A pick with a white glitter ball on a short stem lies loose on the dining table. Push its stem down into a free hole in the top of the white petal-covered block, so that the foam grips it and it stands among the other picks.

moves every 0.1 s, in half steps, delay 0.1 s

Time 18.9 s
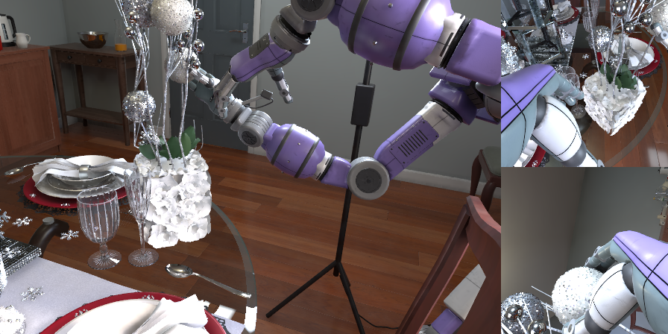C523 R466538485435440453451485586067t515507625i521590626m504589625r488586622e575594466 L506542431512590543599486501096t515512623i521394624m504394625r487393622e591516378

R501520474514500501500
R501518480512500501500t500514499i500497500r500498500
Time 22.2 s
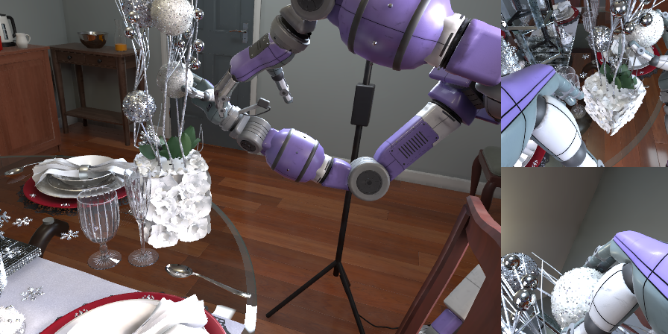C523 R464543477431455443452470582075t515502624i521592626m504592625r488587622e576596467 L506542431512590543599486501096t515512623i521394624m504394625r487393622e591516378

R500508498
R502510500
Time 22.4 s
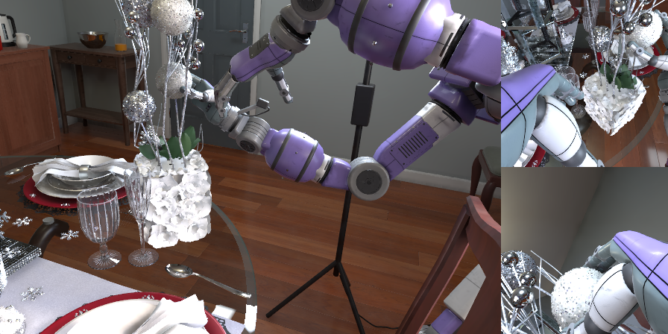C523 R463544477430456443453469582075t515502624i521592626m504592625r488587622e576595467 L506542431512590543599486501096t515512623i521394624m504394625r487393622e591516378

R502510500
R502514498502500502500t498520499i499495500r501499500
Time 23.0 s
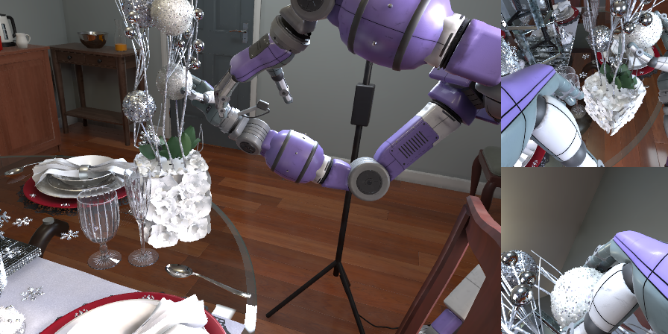C523 R464545477431455443453469582075t516502624i521592626m504592625r488588622e576595467 L506542431512590543599486501096t515512623i521394624m504394625r487393622e591516378

hold
hold
R498498500
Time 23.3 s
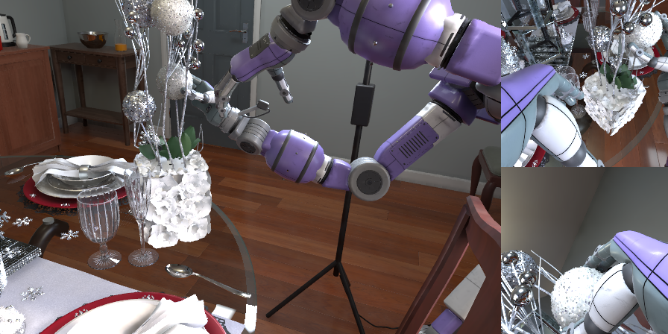C523 R464545477431455443453469582075t516502624i521592626m504592625r488588622e576596467 L506542431512590543599486501096t515512623i521394624m504394625r487393622e591516378

R498496500
R496496496
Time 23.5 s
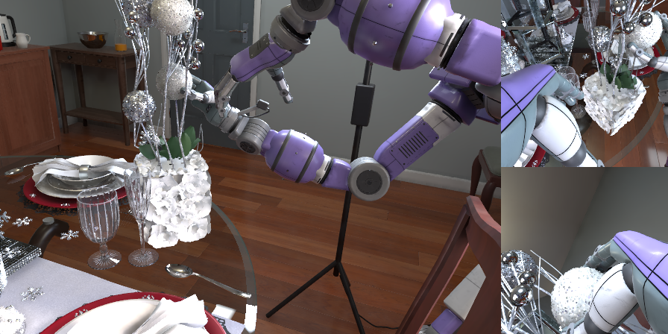C523 R463544477431456443453469582075t515502624i521592626m504592625r488588622e576595467 L506542431512590543599486501096t515512623i521394624m504394625r487393622e591516378

R496498492
R498498492
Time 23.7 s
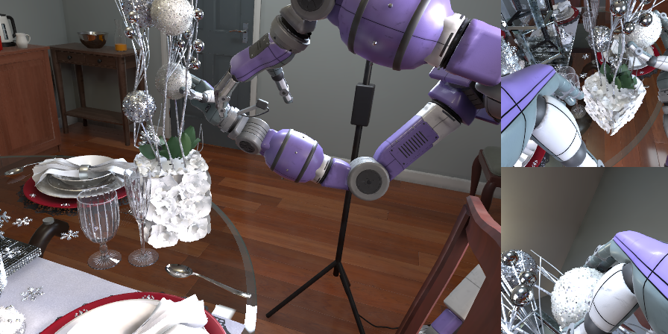C523 R463544477431456443453469582075t515502624i521592626m504592625r488588622e575595467 L506542431512590543599486501096t515512623i521394624m504394625r487393622e591516378

hold
hold
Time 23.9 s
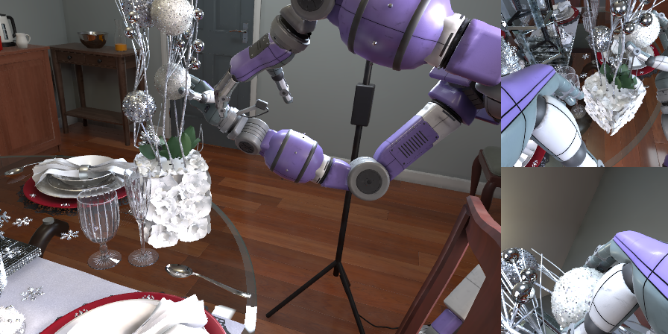C523 R463544476431456443453469582075t515502624i521592626m504592625r488588622e575595466 L506542431512590543599486501096t515512623i521394624m504394625r487393622e591516378

hold
R500500498
R498500496
R498502496
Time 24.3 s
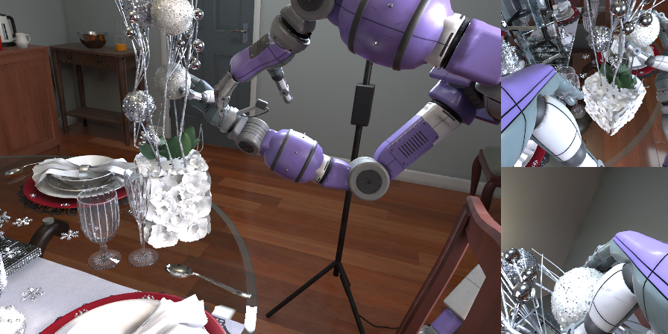C523 R463544476431456443453469582075t515502624i521592626m504592625r488588622e575595466 L506542431512590543599486501096t515512623i521394624m504394625r487393622e591516378

hold
R500504500
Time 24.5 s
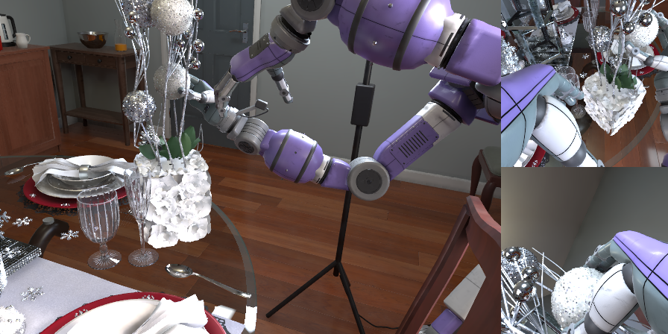C523 R463544475431455443453469582075t515502624i521592626m504592625r488588622e575595465 L506542431512590543599486501096t515512623i521394624m504394625r487393622e591516378

R500506502
R500506500
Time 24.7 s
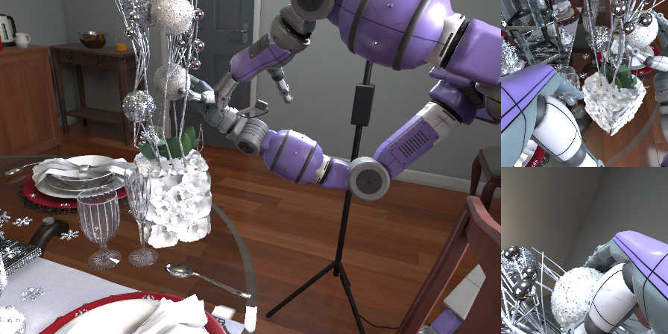C523 R463544475431455443453469582075t515502624i521592626m504592625r488588622e575595465 L506542431512590543599486501096t515512623i521394624m504394625r487393622e591516378

R500506500
R500506500
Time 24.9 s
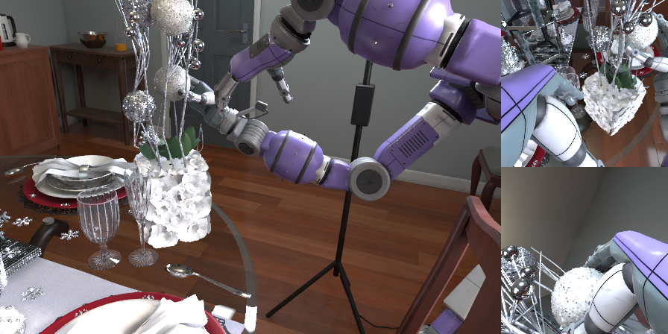C523 R463545475431456443453469582075t515502624i521592626m504592625r488588622e575595465 L506542431512590543599486501096t515512623i521394624m504394625r487393622e591516378

R500506500
R500506500
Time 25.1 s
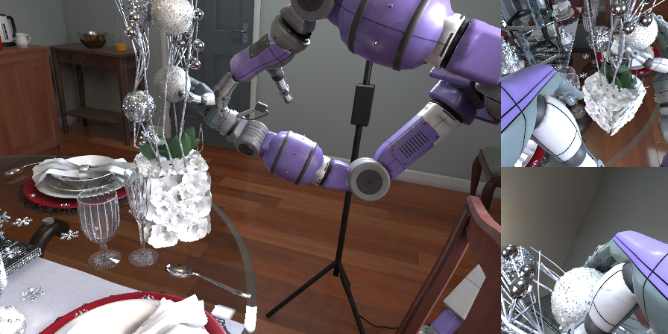C523 R463546475431456443453469582075t515502624i521592626m504592625r488588622e575595465 L506542431512590543599486501096t515512623i521394624m504394625r487393622e591516378

R502508500500498502500
R506510500500498504500
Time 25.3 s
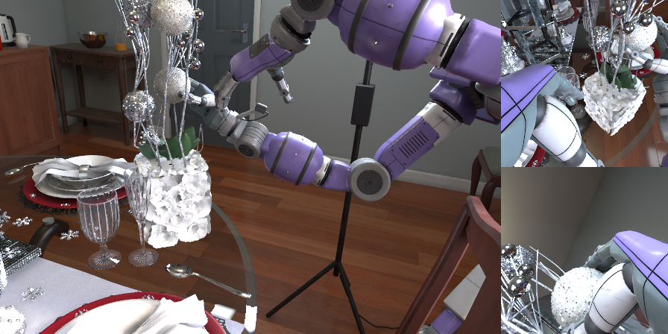C523 R463546475431456443453469582075t515502624i521592626m504592625r488588622e575595465 L506542431512590543599486501096t515512623i521394624m504394625r487393622e591516378

R506512502500500504500
R506512500500502504500
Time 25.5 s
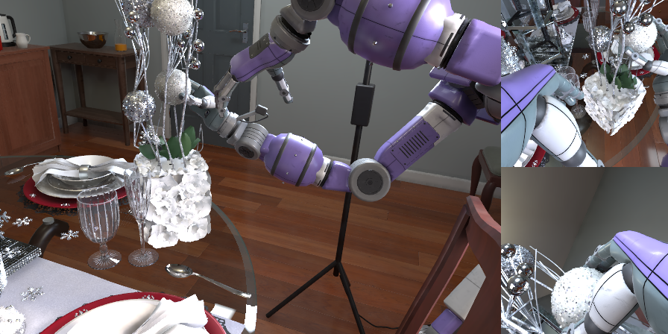C523 R463547475432455443452468582075t515502624i521592626m504592625r488588622e576595465 L506542431512590543599486501096t515512623i521394624m504394625r487393622e591516378

R504510498500500504500
R504510498
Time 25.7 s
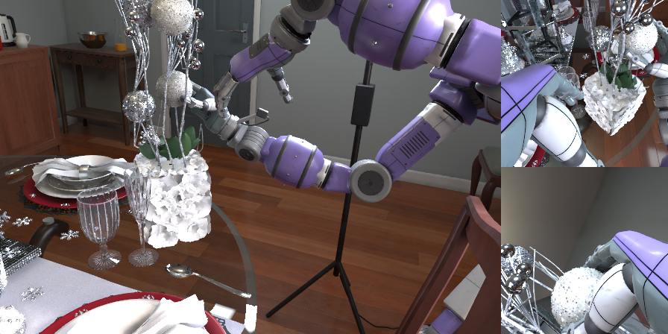C523 R464549475432454443453468582075t515502624i521592626m504592625r488588622e576595463 L506542431512590543599486501096t515512623i521394624m504394625r487393622e591516378

R504510500502500502500
R504512500502500502500
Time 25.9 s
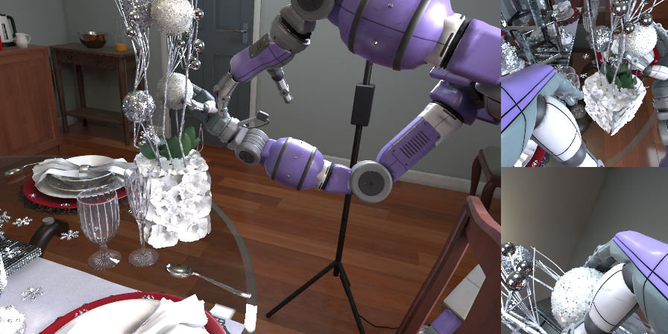C523 R464549475432453443453467582075t515502624i521592626m504592625r488588622e576595463 L506542431512590543599486501096t515512623i521394624m504394625r487393622e591516378

R502510498502500504500
R502510496m502487499r499499499
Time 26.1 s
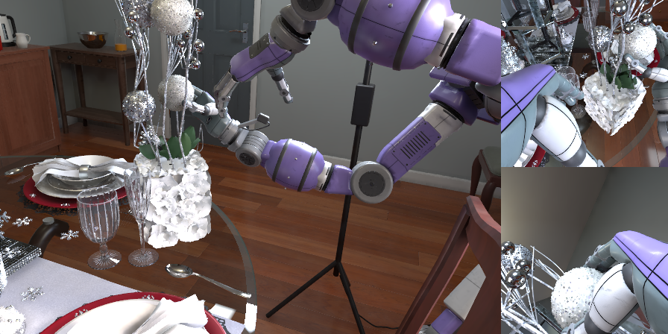C523 R465551475433453443454466582075t515502624i521592626m504592625r488588622e577596463 L506542431512590543599486501096t515512623i521394624m504394625r487393622e591516378

R502510496
R502512498502500502500
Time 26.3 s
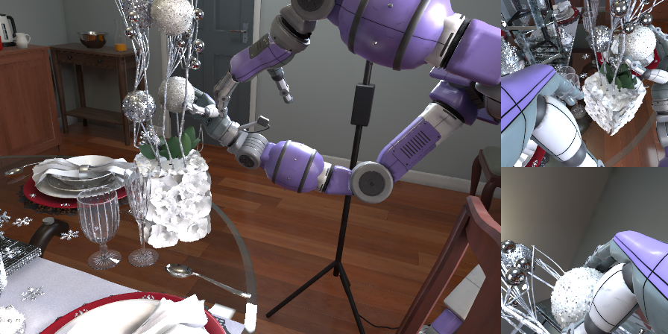C523 R465552475433453442454465582075t515502624i521592626m504592625r488588621e576595462 L506542431512590543599486501096t515512623i521394624m504394625r487393622e591516378

R502512498
R502510498502500502500
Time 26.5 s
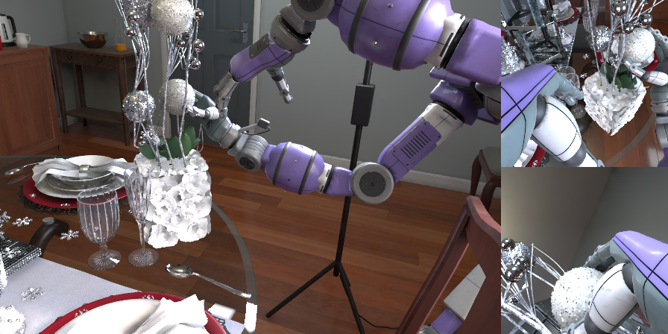C523 R465553474433453442454465582075t515502624i521592626m504592625r487588621e577596462 L506542431512590543599486501096t515512623i521394624m504394625r487393622e591516378

R500512498
R500510498502500500500
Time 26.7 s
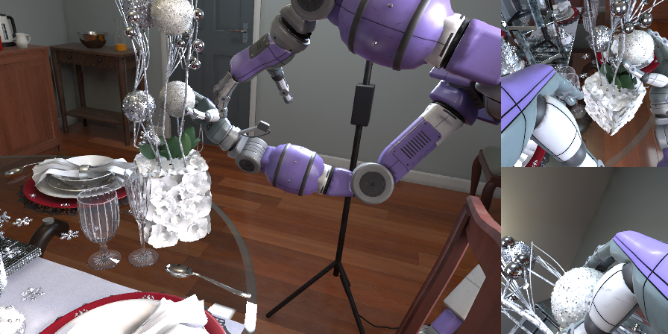C523 R465554474434453442454464581075t515502624i521592626m504592625r487588621e577596461 L506542431512590543599486501096t515512623i521394624m504394625r487393622e591516378

R500510498502500500500
R502510498
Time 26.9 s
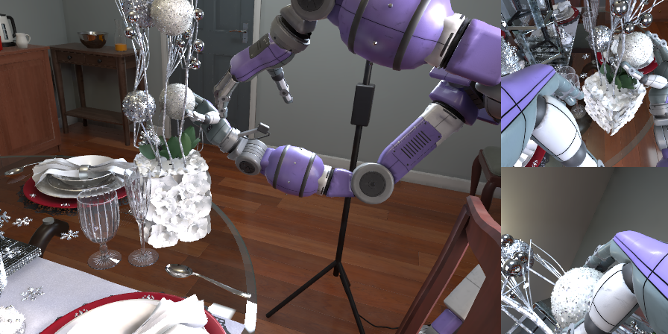C523 R465555474434453442454464581075t515502624i521592626m504592625r487588621e577596461 L506542431512590543599486501096t515512623i521394624m504394625r487393622e591516378

R500512500
R500512500
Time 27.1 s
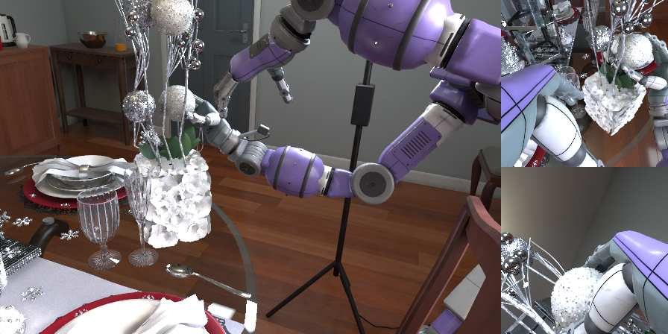C523 R465556473434453442454463581075t515502624i521592626m504592625r487588621e577596461 L506542431512590543599486501096t515512623i521394624m504394625r487393622e591516378

R500512500
hold
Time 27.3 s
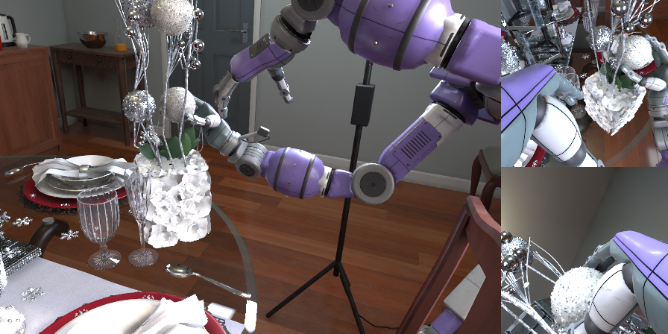C523 R466557473434453442454463581075t515502624i521592626m505592625r487588621e577596461 L506542431512590543599486501096t515512623i521394624m504394625r487393622e591516378

R498508500t499520500m500487499r501498500
hold
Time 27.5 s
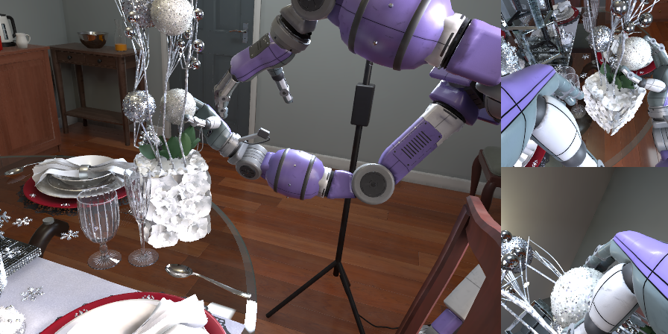C523 R466558473434453442455463581075t515502624i521592626m505592625r487588621e577596461 L506542431512590543599486501096t515512623i521394624m504394625r487393622e591516378

Rt501520500m499489500r500497501
hold
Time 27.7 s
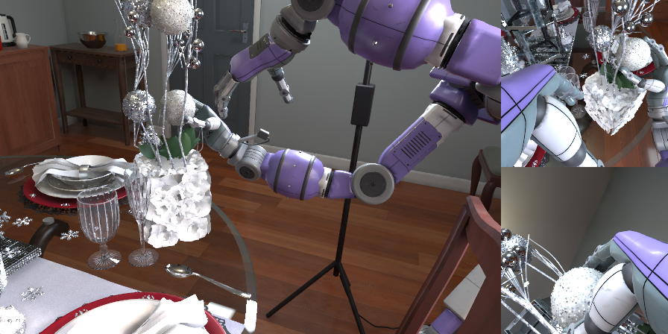C523 R465559473434453441454463581075t515502624i521592626m504592625r488587621e577596461 L506542431512590543599486501096t515512623i521394624m504394625r487393622e591516378

hold
hold
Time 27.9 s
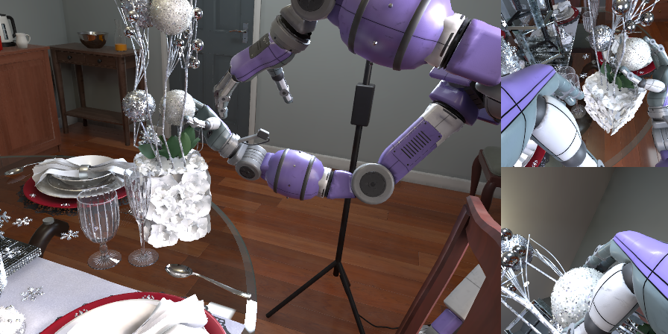C523 R465559473434454441454463581075t515502624i521592626m504592625r487587621e577596461 L506542431512590543599486501096t515512623i521394624m504394625r487393622e591516378

R500500500500500500500
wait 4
R500504500t501525499i500492501m501487499
R500508498
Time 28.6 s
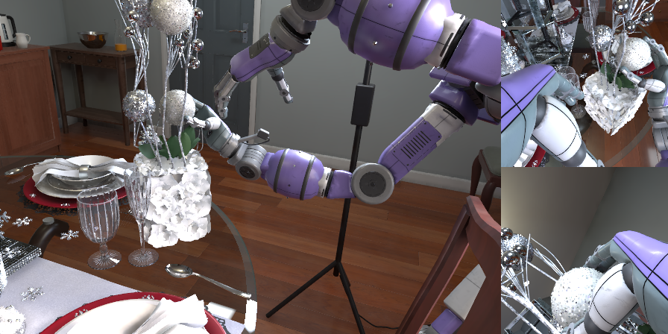C523 R465559473434454441454462581075t515502624i521592626m503592626r487587622e577596461 L506542431512590543599486501096t515512623i521394624m504394625r487393622e591516378

R500512498t501526498
R500514498
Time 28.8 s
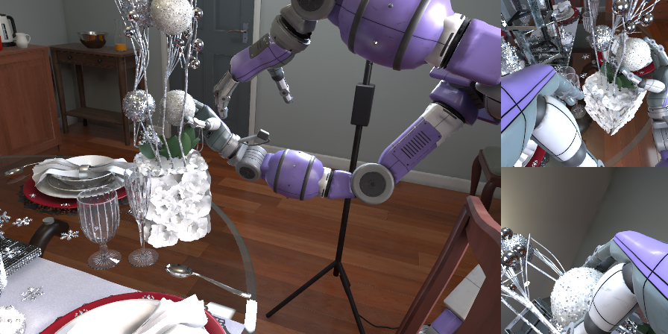C523 R466559473434454441455462581075t516503624i521592626m504593626r487587622e577596461 L506542431512590543599486501096t515512623i521394624m504394625r487393622e591516378

R500516498
R500520500
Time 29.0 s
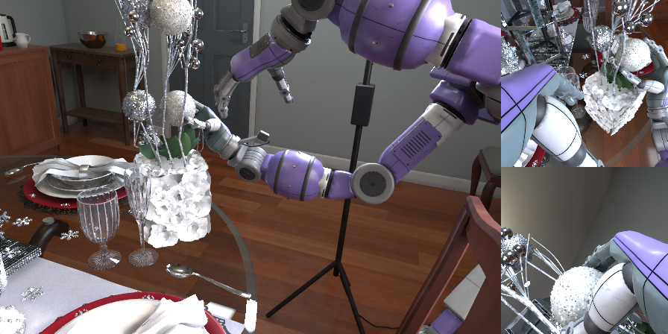C523 R466559473434453441455462581074t517504624i522593626m504593626r487587622e577596461 L507542431512590543599486501096t515512623i521394624m504394625r487393622e591516378

R498522502
R498526502
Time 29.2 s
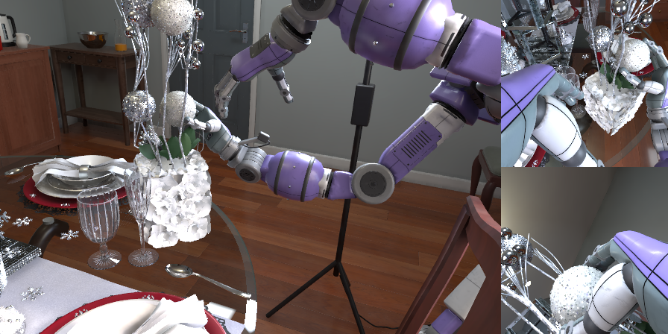C523 R466560473434453441455462581074t518505624i522594626m505594626r487587622e577596461 L507542431512590543599486501096t515512623i521394624m504394625r487393622e591516378

R498528502
R496502500500500500500
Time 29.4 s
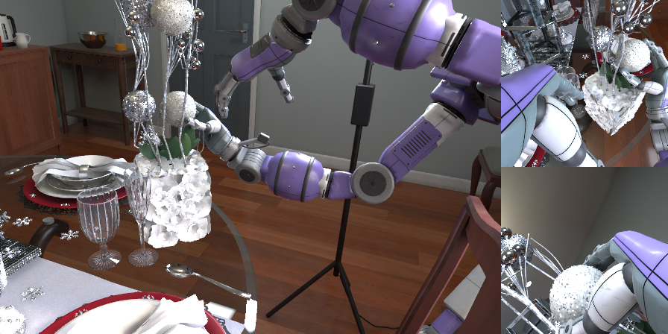C523 R466560473435453441455461581074t519505624i523594626m505594626r487587622e577596461 L507542431512590543599486501096t515512623i521394624m504394625r487393622e591516378

hold
R498502502
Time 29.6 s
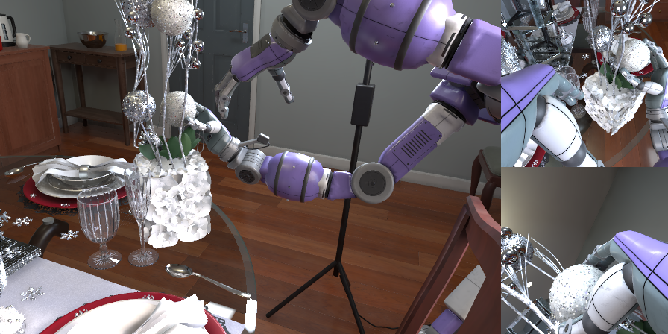C523 R466560472435453441455461580074t519505624i523594626m505594626r487587622e577595461 L507542431512590543599486501096t515512623i521394624m504394625r487393622e591516378

hold
hold
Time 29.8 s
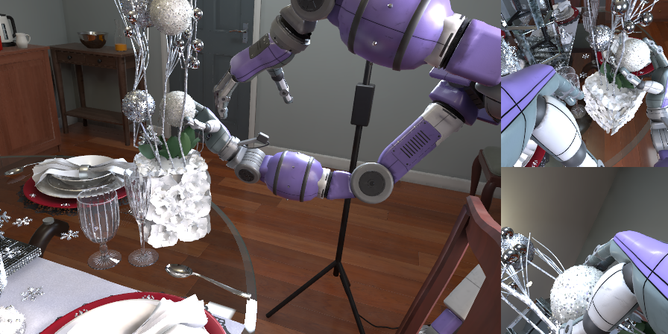C523 R466560473435453441455461580074t518505624i522594626m505594626r487587622e577596461 L506542431512590543599486501096t515512623i521394624m504394625r487393622e591516378

hold
R498502500t498522499m500486499
R498500500t498513501i499495501m500492500r501502500
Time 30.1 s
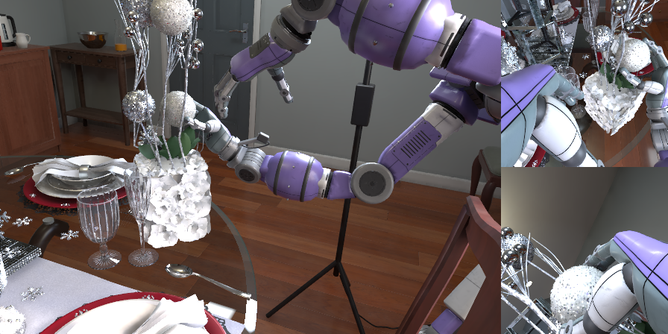C523 R466560473435453441455461580074t518505624i522594626m505594626r487587622e577596461 L506542431512590543599486501096t515512623i521394624m504394625r487393622e591516378

Rt497498501i499502500m499500500r501509500
Rt497491500i499506499m499506500r501512500
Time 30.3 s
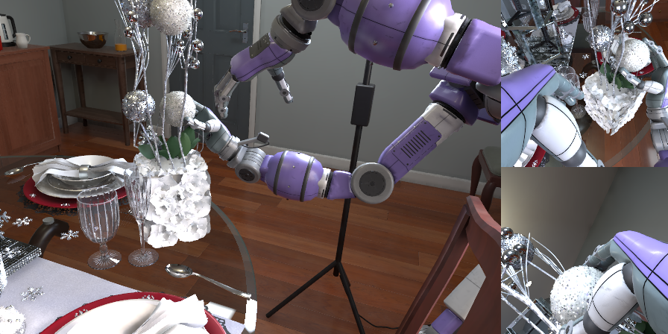C523 R466560473435453441455461580075t518503625i522594626m505594626r487588622e577596461 L506542431512590543599486501096t515512623i521394624m504394625r487393622e591516378

Rt497490499i499506499r500510500
Rt497491498m500505499
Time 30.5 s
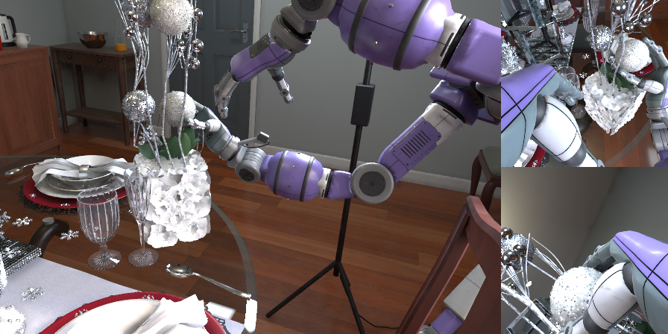C523 R466560473435453441455461580083t517499625i521597626m504597626r488597622e577596461 L506542431512590543599486501096t515512623i521394624m504394625r487393622e591516378

R500502500t497493499
R502502502t496495499
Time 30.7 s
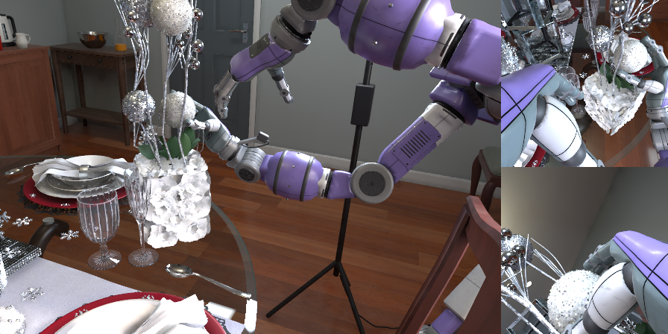C523 R466560473435453441455462581091t517494624i521600625m504600625r488600622e577596461 L506542431512590543599486501096t515512623i521394624m504394625r487393622e591516378

R513502511
R525500525
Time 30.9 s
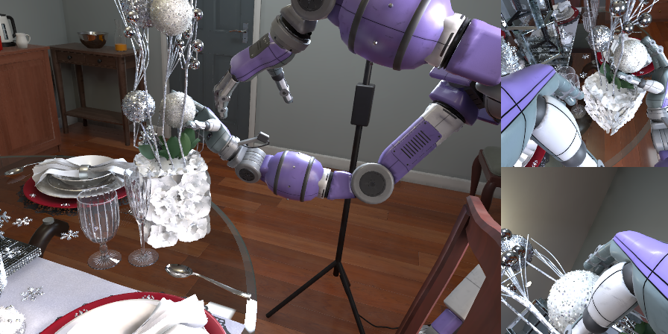C523 R466560473434453441455462581095t516490624i521600625m504600625r487600622e577596461 L506542431512590543599486501096t515512623i521394624m504394625r487393622e591516378

R540496538t498501500m500499500
R550492545t501503501
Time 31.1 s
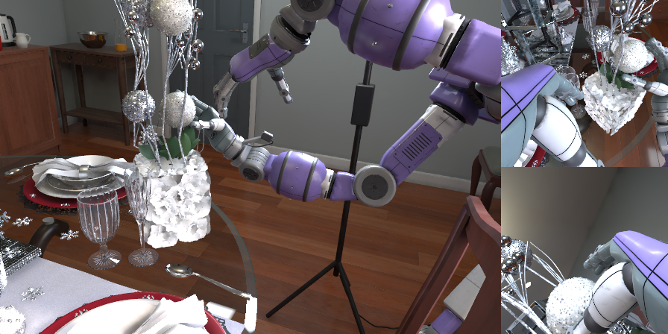C523 R468560475434453441455462581095t514490624i521600625m504600625r487600622e579598463 L506542431512590543599486501096t515512623i521394624m504394625r487393622e591516378

R557490549
R557488551t502503500e546530534
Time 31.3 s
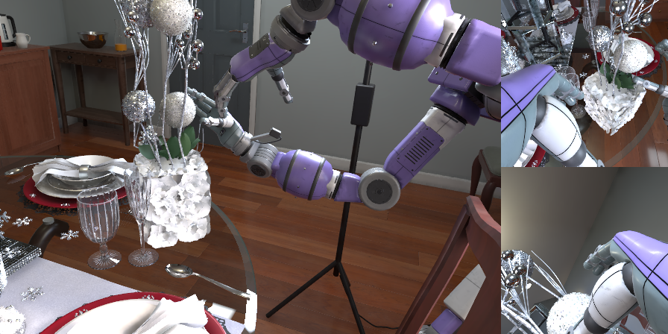C523 R475559481434453441455462581093t514492624i521600625m504599625r487600622e583601466 L506542431512590543599486501096t515512623i521394624m504394625r487393622e591516378

R550486547e540524532
R544486540e534518532
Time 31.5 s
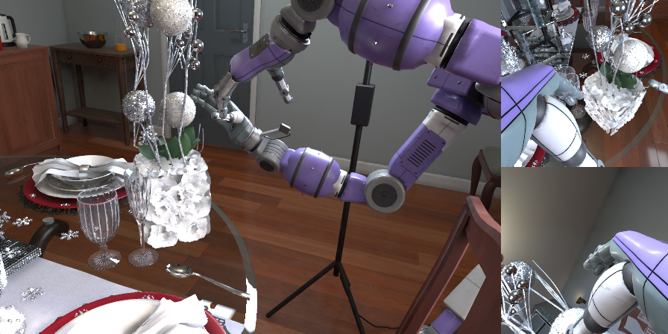C523 R481558486434453441455462581090t515494625i521600625m504599625r487600622e588605470 L506542431512590543599486501096t515512623i521394624m504394625r487393622e591516378

R536486532e527512529
R529488525
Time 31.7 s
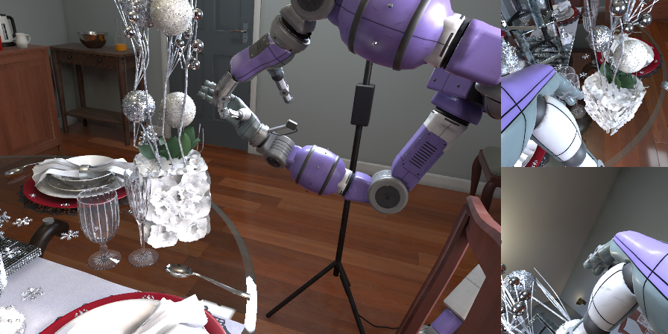C523 R485556490434453441455461581090t515495624i521600625m504599625r487600622e592607473 L506542431512590543599486501096t515512623i521394624m504394625r487393622e591516378

R515494513
hold
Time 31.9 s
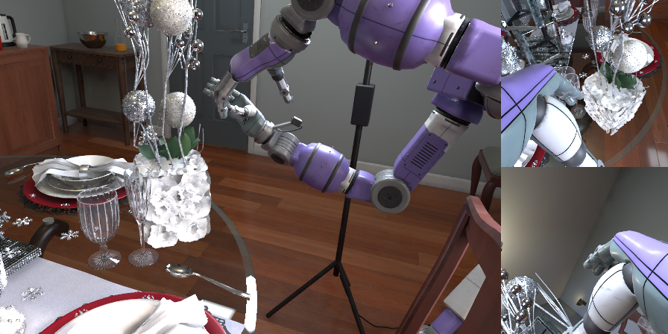C523 R487555492434453441455461581090t515494624i521600625m504599625r487600622e595608476 L506542431512590543599486501096t515512623i521394624m504394625r487393622e591516378

hold
hold
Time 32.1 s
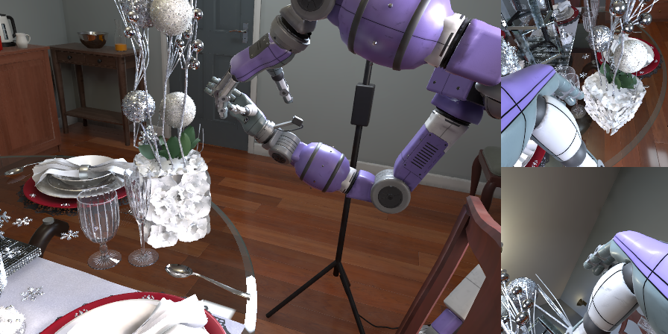C523 R488555493434453441455461581090t515494624i521600625m504599625r487600622e595608477 L506542431512590543599486501096t515512623i521394624m504394625r487393622e591516378

R500500500
hold
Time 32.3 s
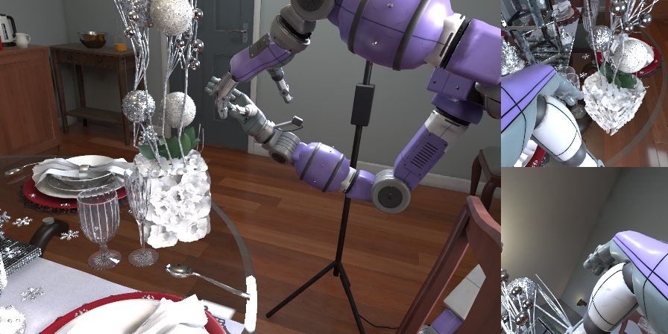C523 R488555493435453441455461581090t515494624i521600625m504599625r487600622e595608476 L506542431512590543599486501096t515512623i521394624m504394625r487393622e591516378

hold
hold
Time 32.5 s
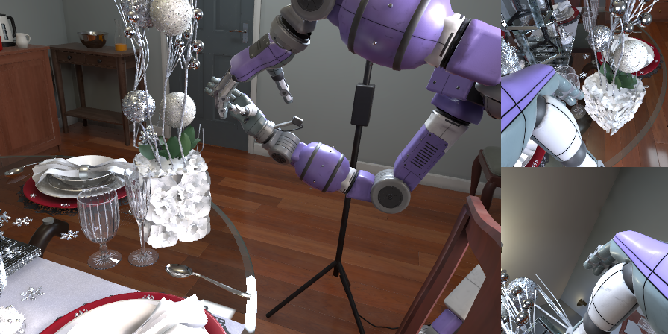C523 R488555493435453441455461581090t515494624i521600625m504599625r487600622e595608476 L506542431512590543599486501096t515512623i521394624m504394625r487393622e591516378

hold
hold
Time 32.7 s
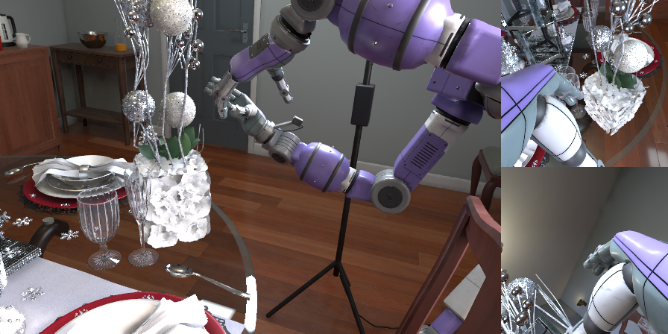C523 R488555493435453441455461581090t515494624i521600625m504599625r487600622e595608476 L506542431512590543599486501096t515512623i521394624m504394625r487393622e591516378

done
